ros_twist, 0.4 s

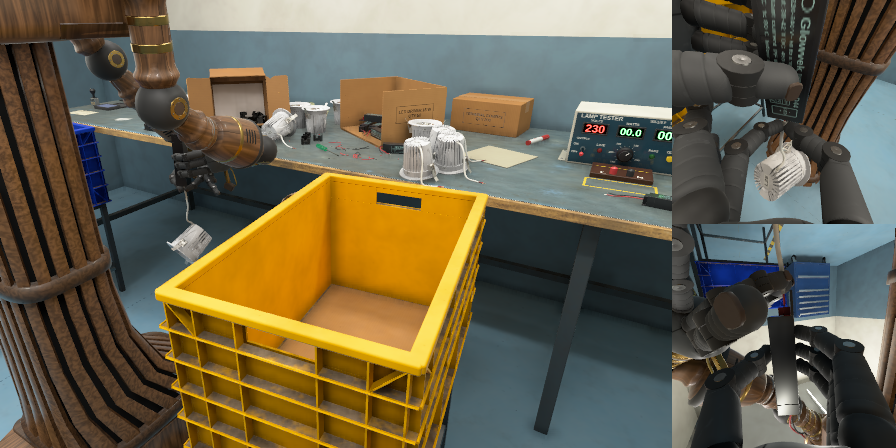R 305 16 808, -35 92 -19, -93 -36 1, 20, tips 0 -19 144, 23 18 146, 0 18 146, -23 18 146. L 304 25 736, -78 -52 -36, -55 84 -1, 0, tips 0 8 145, 23 -84 143, 0 -7 146, -23 -86 142. Camera -514 -956 1172, 78 47 -42, 51 -86 0

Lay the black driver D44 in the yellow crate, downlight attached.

right_twist: {linear: {x: 0.000, y: 0.000, z: 0.000}, angular: {x: 0.00, y: 0.00, z: 0.00}}
right_gripper: {position: 0.005}
right_thumb: {thumb_x: 0.000, thumb_y: 0.000, thumb_z: 0.000}
right_index: {index_x: 0.000, index_y: 0.000, index_z: 0.000}
right_middle: {middle_x: 0.000, middle_y: 0.000, middle_z: 0.000}
right_ring: {ring_x: 0.000, ring_y: 0.000, ring_z: 0.000}
left_twist: {linear: {x: 0.000, y: 0.000, z: 0.000}, angular: {x: 0.00, y: 0.00, z: 0.00}}
left_gripper: {position: 0.000}
left_thumb: {thumb_x: 0.000, thumb_y: 0.000, thumb_z: 0.000}
left_index: {index_x: 0.000, index_y: 0.000, index_z: 0.000}
left_middle: {middle_x: 0.000, middle_y: 0.000, middle_z: 0.000}
left_ring: {ring_x: 0.000, ring_y: 0.000, ring_z: 0.000}
